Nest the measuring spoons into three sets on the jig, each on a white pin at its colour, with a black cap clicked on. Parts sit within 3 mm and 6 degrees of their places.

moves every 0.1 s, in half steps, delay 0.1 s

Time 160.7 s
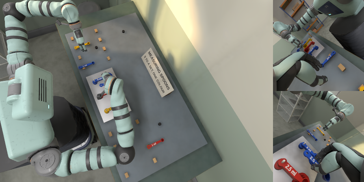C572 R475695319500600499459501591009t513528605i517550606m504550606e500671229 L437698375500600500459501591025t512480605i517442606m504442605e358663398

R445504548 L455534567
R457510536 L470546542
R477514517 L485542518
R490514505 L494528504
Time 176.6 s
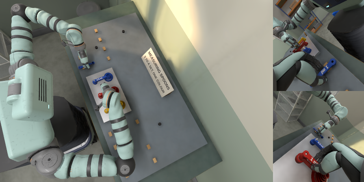C572 R474705307499600502463498593009t513528605i518550606m503551605e501678216 L441715353500600500459500591025t512480605i518442606m503442605e365666400

R499502497
hold
hold
Rt502513496i499491497m500496498 L499498497t500496500i500502500m500502500
Rt501505499i499496499m500498499 Lt500493500i500506500m500505500
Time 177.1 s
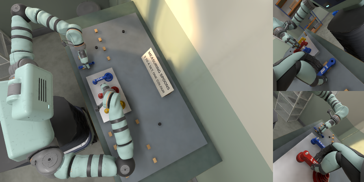C572 R474706307499600502463498593009t513528605i518550606m503551605e501679216 L441715354500600500459500591025t512480605i518442606m503442605e365666400

Rt500499500i500501500m500501500 Lm500505500
Rt500499500i500501500 Lt500494500i500506500m500505500
Rt500499500i500502500m500502500 Lt500495500i500506500m500505500
Rt500498500i500502500m500503500 Lt500495500i500506500m500505500
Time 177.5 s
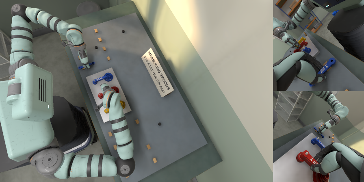C572 R474706307499600502463498593012t513527605i518551606m503552605e501679216 L441715353500600500459500591014t512473605i518448606m503447605e365666400

Rt500496500i500505500m500505500 Lt500498499i500502499m500501499
Rt500494499i500506499m500506500 Lt501493498i499505498m500501499
Rm500504500 Lt502487496i499507497m500502499
Lt502484494i499510496m500504498
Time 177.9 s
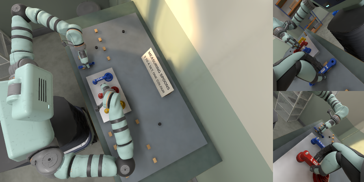C572 R474706307499600502463498593020t513523605i518556606m503556605e501679216 L441715353500600500459500591011t512473605i518450606m503449605e365666400

R498496499t500499500 L496496499t502485495
R498488499 L496488499m500505498
R499476497 L499476497
R510464491 L502454494500498500500
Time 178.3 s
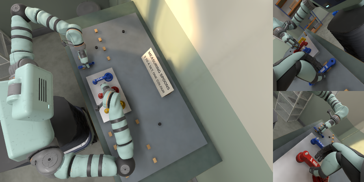C572 R474705307499600502463498593025t513520604i518558605m503558605e501678216 L440714354500600500459500591009t512471605i517450605m503449605e365665400

R528458482500502500500 L506434489
R552466468500504500500 L522430474
R573482456500504500500 L538440458
R586494450500506500500 L556462444
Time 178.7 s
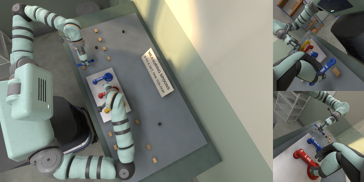C572 R480698303499600502464498593025t513520604i518558605m503558605e501674212 L443702351500600500459500591009t512471605i517450605m503449605e369666401

R589498447500508500500 L567482433
R590496445498510499500 L564492434
R590496445498510499500 L555496441
R589496447499508497500 L545498452
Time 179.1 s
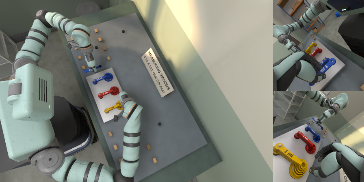C572 R501698292498600502469498595025t513520604i518558605m503558605e499674201 L457697338499600500459499591009t512471605i517450605m503449605e393675400

R589496447499508497500 L535498462
R588498449499510497500 L521502476
R588498449498510499500 L511506487
R588496449498508499500
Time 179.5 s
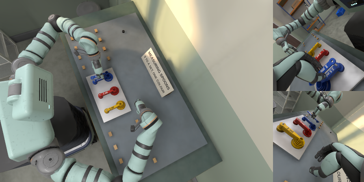C572 R519697282499600502475498597025t513520604i518558605m503558605e497672196 L465697330499600500459499591009t512471605i517450605m503449605e406677396

R587496448497508497500 L498500499t501485495
R584500449497508497500
R581508452498508499500
R564518463
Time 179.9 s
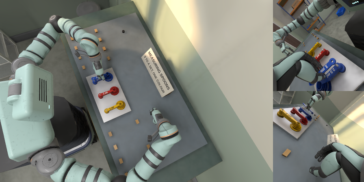C572 R539697271499600500481499598025t513520604i518558605m503558605e497670197 L466698329500600500459500591009t512471605i517450605m503449605e406677396

R542530477499502497500
R521530488
R504522495
R496510499
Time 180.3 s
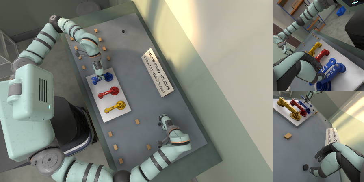C572 R552704263499600500484500599025t513520604i518558605m503558605e499672201 L466699329500600500459500591009t512471605i517450605m503449605e406677396

hold
R497498501
hold
hold
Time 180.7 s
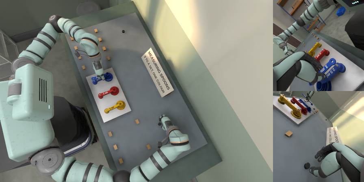C572 R552705263500600500484500599025t513520604i518558605m503558605e498673201 L466698329500600500459500591009t512471605i517450605m503449605e406677396

hold
R496496501
R493494502
hold
hold
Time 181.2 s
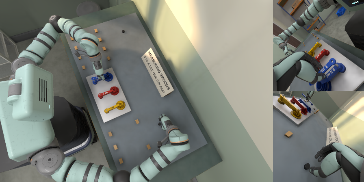C572 R552705264500600500484500599025t513520604i518558605m503558605e498673201 L466699329500600500459500591009t512471605i517450605m503449605e406677396

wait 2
Rt500495501i499507502m500494496
Rt500484502i497518502m501482484
Rt500475500i496526499m501480470
Rt500475498i495523497m501486465
Rt500483497i498514497m500496476
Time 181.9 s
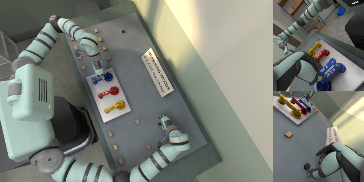C572 R552705264500600500484500599039t513507606i516575607m504542589e498673201 L466699329500600500459500591009t512471605i517450605m503449605e406677396

Ri498506498m501500488
Rm501499495
Rm501499497
L498498499
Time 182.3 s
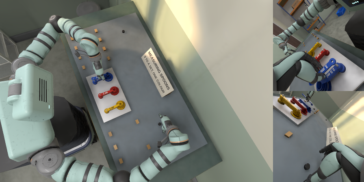C572 R552705264500600500484500599060t513491604i513588604m505537565e498673201 L466699329500600500459500591009t512471605i517450605m503449605e406677396

Rm500500499 L498504499498498499500
L497512501498496499500
L497518501499494497500
L497522501499494497500
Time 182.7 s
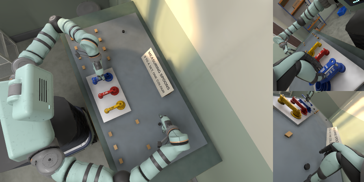C572 R552705264500600500484500599059t513490603i513587605m505536563e498673201 L466700329500600499458501591009t512471605i517450605m503449605e405678396

L497520501
L498516499
L498510499
L498504499
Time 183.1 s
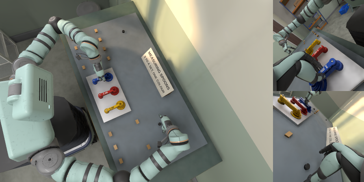C572 R552705264500600500484500599059t513490603i513587605m505537562e498673201 L466705329501600499455502589009t512471605i517450605m503449605e404681397

L498500499
hold
hold
Lt500491497i500506498m500503499
Lt500499500i500501500m500501500
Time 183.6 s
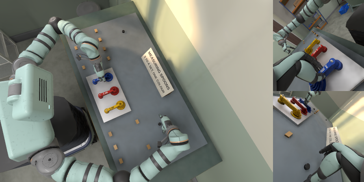C572 R552705264500600500484500599059t513490603i513587605m505537562e498673201 L466706329501600499455502589009t512471605i517450605m503449605e403682397

Lt500501500i500499500m500499500
Lt500501500i500498500m500498500
Lt500501500i500498500m500498500
Lt500502500i500497500m500497500
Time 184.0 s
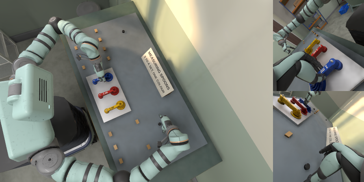C572 R552705264500600500484500599059t513490603i513587605m505537562e498673201 L466706329501600499455502589013t511473605i518448606m503447605e403682397

Lt501507500i500494500m500494500
Lt501506500m500495500
hold
hold
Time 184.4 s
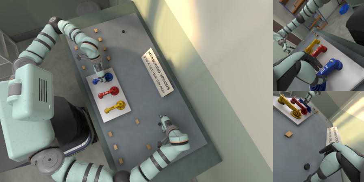C572 R552705264500600500484500599059t513490603i513587605m505537562e498673201 L466706329501600499455502589024t512479605i518443606m503442605e403682397

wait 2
L498492499
L498480499
L495468507
L491460524
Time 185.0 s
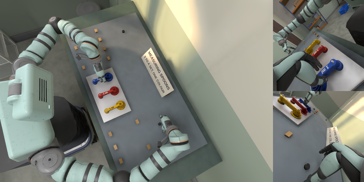C572 R552705264500600500484500599059t513490603i513587605m505537562e498673201 L466704329501600499455502589025t512480605i518442606m503441605e404681397

L486460550
L480476580
L477490600501502503500
L477496606501504503500
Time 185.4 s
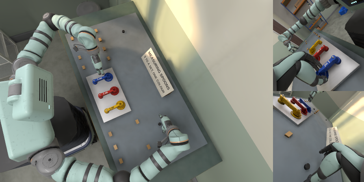C572 R552705264500600500484500599059t513490603i513587605m505537562e498673201 L463698340501600499455502589025t512480605i518442606m503441605e396676400

L476498608502504501500
R498498499 L474498608
L474500608502502501500
L475502606501504503500
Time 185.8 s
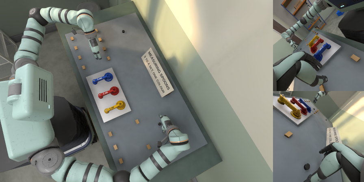C572 R552705264500600500484500599059t513490603i513587605m505537562e498673201 L458697364501600499457501590025t512480605i518442606m503441605e381672402

L477510594
L483526570
L488534545504500501500
L493530521
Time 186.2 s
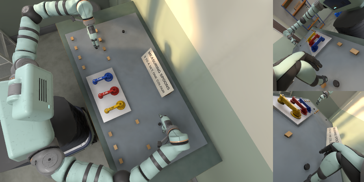C572 R552705264500600500484500599059t513490603i513587605m505537562e498673201 L454700384500600498459501591025t512480605i518442606m503441605e375669401

L496520505
hold
hold
hold
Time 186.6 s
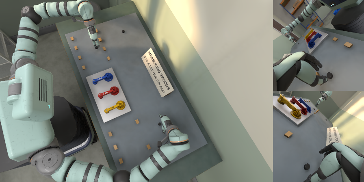C572 R552705264500600500484500599059t513490603i513587605m505537562e498673201 L453705387500600500459500591025t512480605i518442606m503441605e374670401

Li500499500m501501500
Lt500505501i499493501m501506496
Lt500516501i498482501m501518483
Lt500525499i496474499m501520470
Lt501525498i496477497m501513468
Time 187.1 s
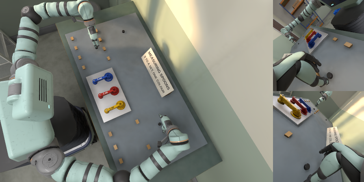C572 R552705264500600500484500599059t513490603i513587605m505537562e498673201 L453705387499600500459500591034t512489606i516430607m504454595e374670401

Lt500518497m501505474
Lm501502489
Lt500503499m500501494
Lm500500497
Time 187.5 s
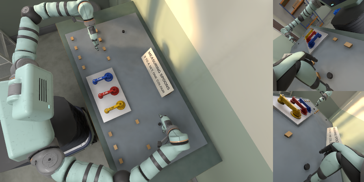C572 R552705264500600500484500599059t513490603i513587605m505537562e498673201 L453705387499600500459500591059t512510603i513412604m505463565e374670401

hold
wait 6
L499502497t500492501i500508501
L499506497t500487501i500514501
L498514499t500485501i500516501
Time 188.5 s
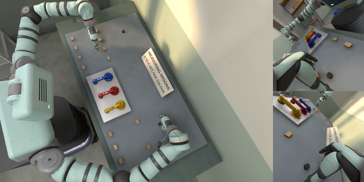C572 R552705264500600500484500599059t513490603i513587605m505537562e498673201 L453706387499600500459500591058t513509604i513413604m505463562e374670402

L498520499t500487500i500513500
L498520499t500487500i500513500
L499520497t500491500i500508500
L497518497
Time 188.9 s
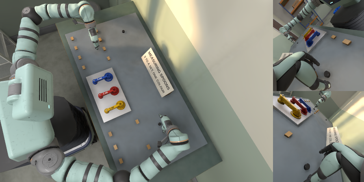C572 R552705264500600500484500599059t513490603i513587605m505537562e498673201 L453710387499600500459500591031t513491604i513432605m505463562e374672402

L496514499t500501500
L498512499t500498500i500503500
L499508497t500496500
L499504497
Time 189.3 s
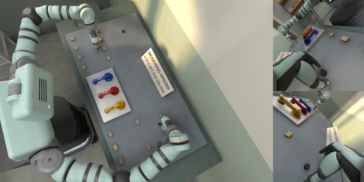C572 R552705264500600500484500599059t513490603i513587605m505537562e498673201 L453714387499600500459500591025t513487605i513437605m505463562e374673402

L498502499t500496500i500504500
Lt501492499i501509499m500500498
Lt500498500i500501500m500500501
Lt500501500i500497500m500500501
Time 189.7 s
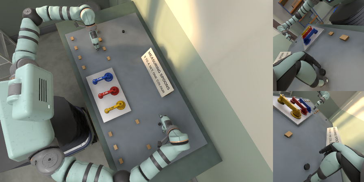C572 R552705264500600500484500599059t513490603i513587605m505537562e498673201 L453715387499600500459500591017t513482604i513442605m505463562e374673402

Lm500500501
Lt499498500i499501500
Lt500495500
Li500504500
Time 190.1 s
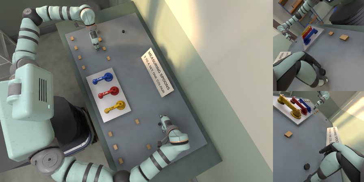C572 R552705264500600500484500599059t513490603i513587605m505537562e498673201 L453715387499600500459500591017t513482604i513440605m505464562e374673402

Lt500495500i500504500
Lt500496500i500504500
Lt500496500i500504500
Lt500496500i500504500
